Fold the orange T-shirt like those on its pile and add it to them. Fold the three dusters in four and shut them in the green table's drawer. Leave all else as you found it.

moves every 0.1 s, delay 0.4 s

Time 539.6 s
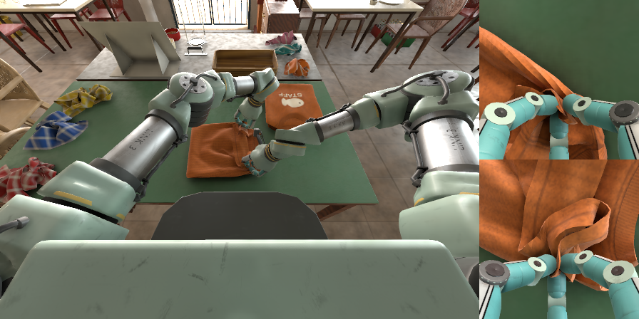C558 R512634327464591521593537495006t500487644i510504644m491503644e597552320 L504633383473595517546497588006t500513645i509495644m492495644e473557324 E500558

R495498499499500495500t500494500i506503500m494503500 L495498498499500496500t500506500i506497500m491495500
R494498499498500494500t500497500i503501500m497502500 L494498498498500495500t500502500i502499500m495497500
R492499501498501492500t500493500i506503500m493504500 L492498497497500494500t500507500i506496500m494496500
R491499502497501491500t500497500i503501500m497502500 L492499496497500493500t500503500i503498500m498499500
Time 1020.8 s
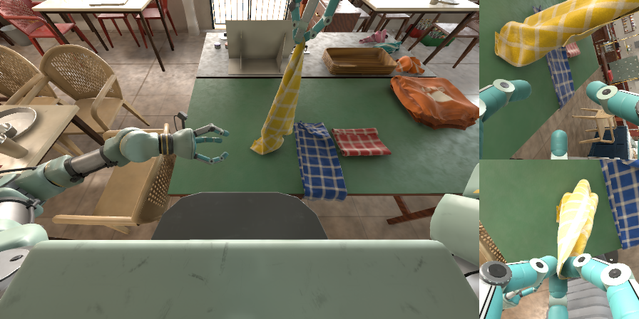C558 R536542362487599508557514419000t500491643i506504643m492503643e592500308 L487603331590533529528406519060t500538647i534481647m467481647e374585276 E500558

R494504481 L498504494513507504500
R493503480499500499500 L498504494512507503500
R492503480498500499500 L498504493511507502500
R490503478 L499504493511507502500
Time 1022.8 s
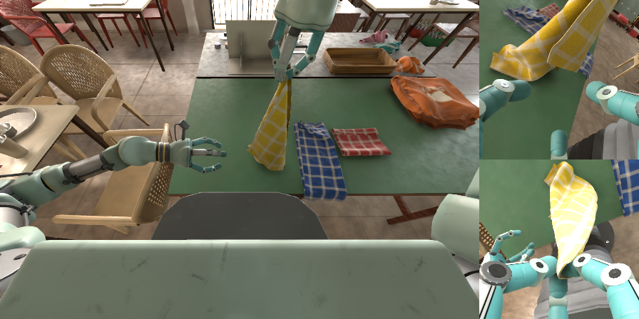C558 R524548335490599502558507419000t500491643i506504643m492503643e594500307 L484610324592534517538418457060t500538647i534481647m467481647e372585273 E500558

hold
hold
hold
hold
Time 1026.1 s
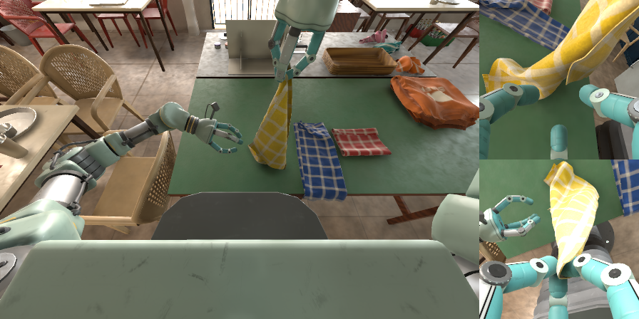C558 R524548335490599502558507419000t500491643i506504643m492503643e594500307 L499616342591539486526420446044t500530647i526485647m474485647e397591300 E500558

L500499499500500500500
hold
hold
hold
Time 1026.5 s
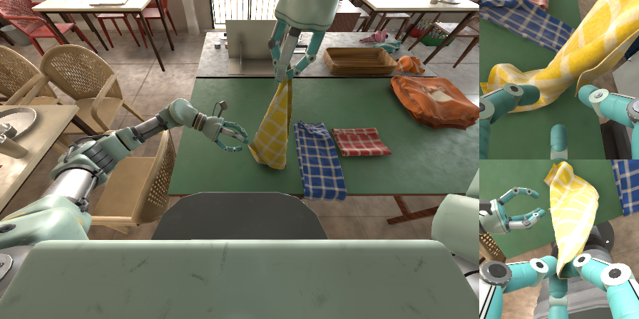C558 R524548335490599502558507419000t500491643i506504643m492503643e594500306 L504617344590541482525421444043t500530647i526485647m474485647e402590304 E500558

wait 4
L501499496
L503499493
L506500488
L508500484
L509500482
L509499482t500498500i499501500m501500500
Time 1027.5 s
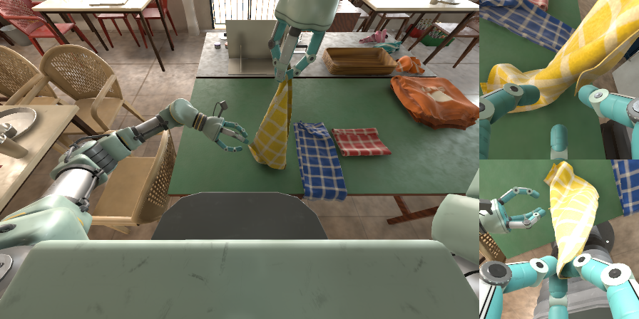C558 R524548335490599502558507419000t500491643i506504643m492503643e594500306 L504617344590541482525421444043t500530647i526485647m474485647e402590304 E500558

L509499483t500499500i499500500
L509499485t500499500
L510499487
L510498488t500499500i499500500
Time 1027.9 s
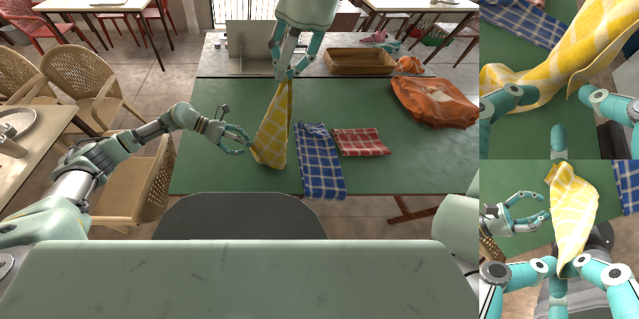C558 R524548335490599502558507419000t500491643i506504643m492503643e594500306 L506618340590541482525421444043t500530647i526485647m474485647e401591303 E500558

L510498489m501501500
L509497489e502499503
L509497490i500501500
L508497491t500499500i500501500
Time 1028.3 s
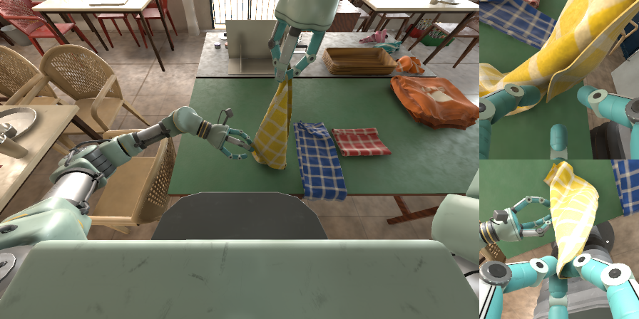C558 R524548335490599502558507419000t500491643i506504643m492503643e594500307 L509618336590541482525421444042t500529647i525485647m475485646e401593302 E500558

L508497492i499501500m501500500
L508496493
L507496494
L506497495
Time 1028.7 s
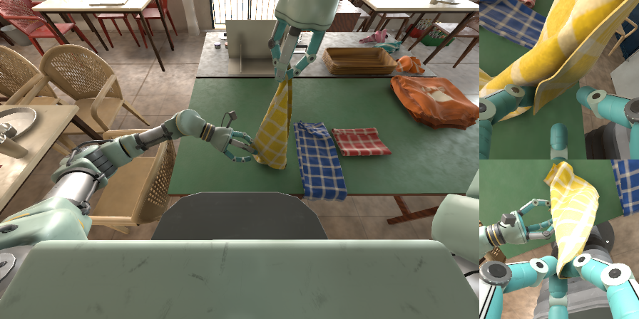C558 R524548335490599502558507419000t500491643i506504643m492503643e594500306 L512617332590541482525421444040t500528647i524486646m476486646e402592302 E500558

hold
hold
hold
hold
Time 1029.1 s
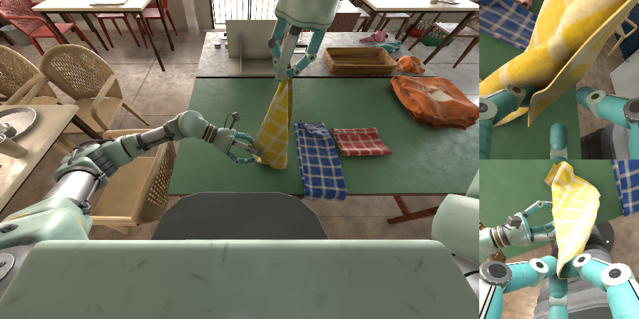C558 R524547335490599502558507419000t500491643i506504643m492503643e594500306 L514617330590541482525421444038t500527647i524487646m476486646e402592303 E500558

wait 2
L500498500t500498500i498501500m502502500
L501497502t500494498i493504498m507504498
L501496503t500496500i498501500m502502500
L501496504t500495498i495503498m505503498
L501496503t500487494i484509492m516509492
L501497503t500496501i497501501m502501501
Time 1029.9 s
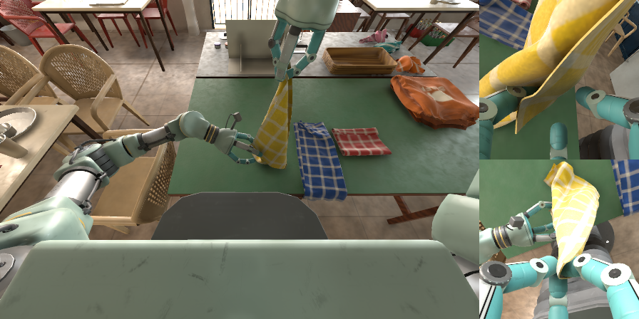C558 R524547335490599502558507419000t500491643i506504643m492503643e594500306 L515616330590541482525421444037t500527647i523487646m477486646e403592303 E500558

L501497502t500500503i501500503m499500503
Lt500503504i504498505m496498505
L500498501t500491496i488507494m512507494
L500498500t500478488i473515482m527515482
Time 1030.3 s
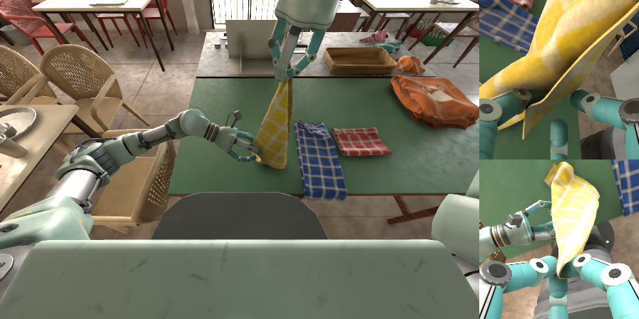C558 R524547335490599502558507419000t500491643i506504643m492503643e594500306 L516616331590541482525421444021t500519644i516491644m484491644e403592304 E500558

Lt500475485i470517477m530517477
Lt500484490i479512484m521511484
Lt500481487i474514478m525513479
L501499500t500480486i472515476m526513477
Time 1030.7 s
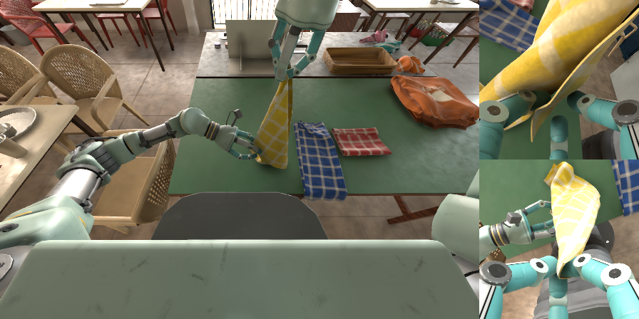C558 R524547335490599502558507419000t500491643i506504643m492503643e594500306 L516615332590541482525421444015t500516646i513493646m487493646e404592304 E500558

hold
Lt500479486m526513477
hold
hold
